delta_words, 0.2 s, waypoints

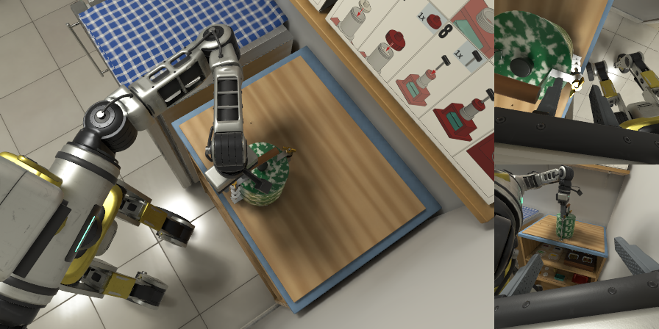R -361 742 -168, 72 14 68, 68 -37 -64, 110. L -35 861 250, 0 100 0, -77 0 -64, 42. Base. Camera 1055, 0 95 32, 100 0 0

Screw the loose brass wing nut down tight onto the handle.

R right 0 L away 1 ccw 19 B500500500
